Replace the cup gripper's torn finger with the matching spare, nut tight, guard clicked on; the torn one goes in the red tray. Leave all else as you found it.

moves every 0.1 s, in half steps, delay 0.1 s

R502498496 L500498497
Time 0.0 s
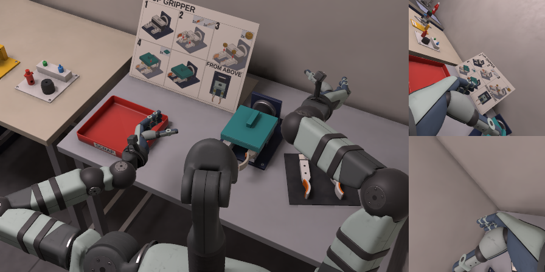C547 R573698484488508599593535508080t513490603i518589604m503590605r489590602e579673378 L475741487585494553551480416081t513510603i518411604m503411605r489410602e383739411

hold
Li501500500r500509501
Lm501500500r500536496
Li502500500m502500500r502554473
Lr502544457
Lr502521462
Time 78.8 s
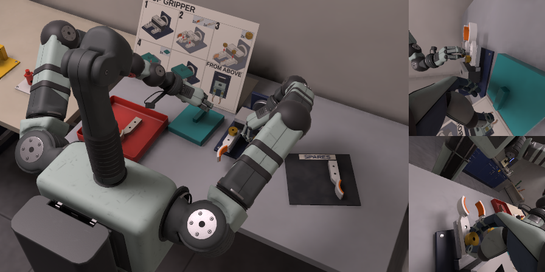C547 R538773502501600500400501491020t507521604i520553606m506555605r492534552e547694442 L495773537527582550412500548047t513491604i520431605m506431605r491466555e410687507

R498498497501584502500t512527490r500500498e539476443
R498498497500584500500t515527490r500500498
R498498497502578499500r500501498
R499498498502550499500
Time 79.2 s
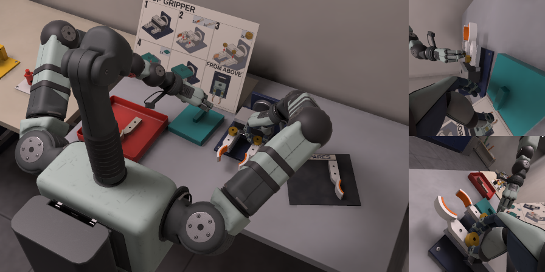C547 R538773502500600499414500550018t504522603i521551605m505555605r492534550e555687430 L495773537527582550412500548047t513491604i520431605m506431605r491466555e410687507

Rt516526490m499485493r500501498
R498498501500504500500
R501498502
Rt501516494i498495498m500489496r500501500
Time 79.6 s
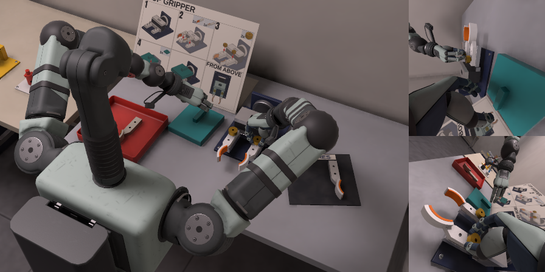C547 R538773501500600499427500568013t518526603i520548604m505556605r492535547e557686426 L495773537527582550412500548047t513491604i520431605m506431605r491466555e410687507

R507496502t493495502i500501500m500498500r500500501
R509494498t491482506i501504501m500504501
Rt491482506
Rt491483505i501503501m500504501
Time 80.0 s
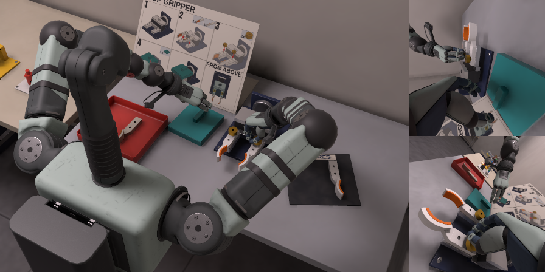C547 R537773502500600499427500568000t523539599i519547604m504553604r492535548e556685426 L495773537527582550412500548047t513491604i520431605m506431605r491466555e410687507

Rt492484504i501503500m500503500
Rt491480504i501504500m500504500
Rt489473504i500510501m500507500r500499502
Rt486468504i500512501m501508500r500499504
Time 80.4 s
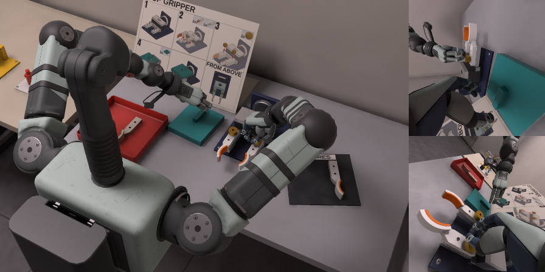C547 R536772502499600499427500568006t522536600i521551604m504558605r492535548e556685426 L495773537528582550412500548047t513491604i520431605m506431605r491466555e410687507

Rt484465503m501505500r500499505
Rt482464501i499505500m501501500r500499505
hold
Rt502505500r500500502
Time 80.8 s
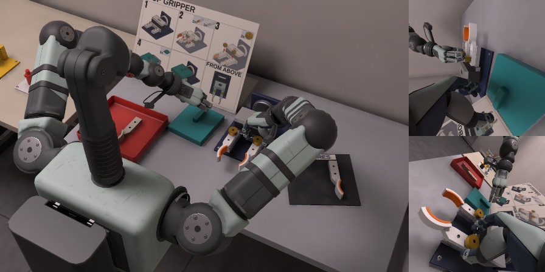C547 R538773502500600499427500569046t508505604i521563605m505565605r492534553e557685426 L495773537527582550412500548047t513491604i520431605m506431605r491466555e410687507

Rt507514502
Rt507515502
hold
hold
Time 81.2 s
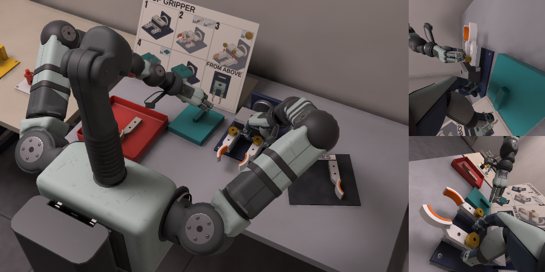C547 R538773502500600500427500568040t511511605i520564605m506564605r492534555e557685426 L495773537527582550412500548047t513491604i520431605m506431605r491466555e410687507

R504500502500456500500
R505498506500412500500
R504498505500396500500
R500498500500396500500
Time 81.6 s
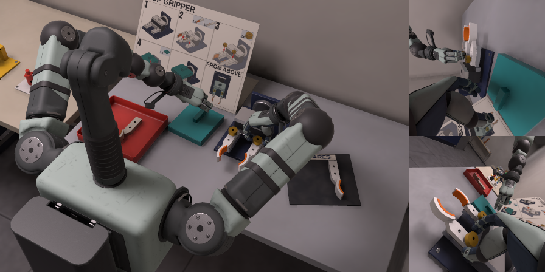C547 R539773502500600500409500542037t512514605i520564605m506564605r492534555e554688432 L495773537527582551412500548047t513491604i520431605m506431605r491466555e410687507

R498498497500396500500
R498498497500396500500
R499498496499396498500
R499498496499402498500
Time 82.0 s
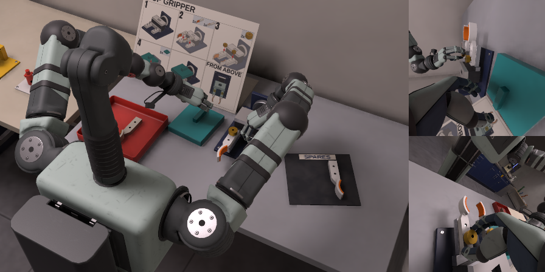C547 R539773503500600501406500466037t512514605i520564605m506564605r492534555e544699447 L495773537527582550412500548047t513491604i520431605m506431605r491466555e410687507

R498498497497438500500
hold
hold
hold
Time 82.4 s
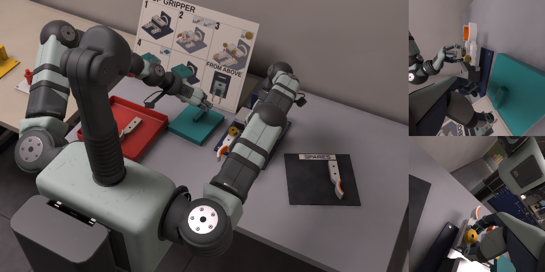C547 R539773503500600500432500427037t512514605i520564605m506564605r492534555e536707454 L495773537527582550412500548047t513491604i520431605m506431605r491466555e410687507

hold
R497502493502500499500i500499500m500499500
R494504489t501504500i500496500m500495500e499490498
R497502490e497492500
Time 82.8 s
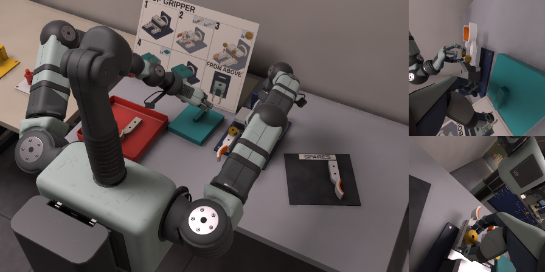C547 R539773503500600500432500427037t512514605i520564605m506564605r492534555e537706454 L495773537527582550412500548047t513491604i520431605m506431605r491466555e410687507

Rt500505500i500496500m500495500
Rt500505500i500496500m500495500
Rt500505500i500496500m500495500
Rt500505500i500496500m500495500
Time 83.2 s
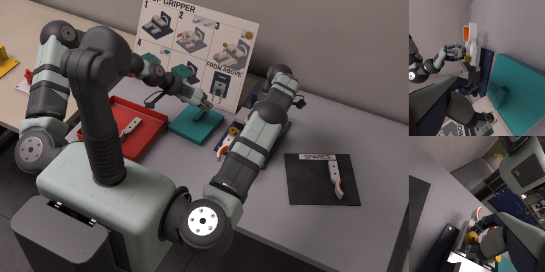C547 R538773502500600500432500427026t513519605i520559605m506558605r492534555e536704453 L495773537527582550412500548047t513491604i520431605m506431605r491466555e410687507

R499498496500506500500t500499500i500496500m499500500
R499498496500532500500t500502499i501500500m500499499
R499500496502558499500t501512497i500497499m500495498r500500499
R499500496502572499500t502521494i499493498m500491497r500500498
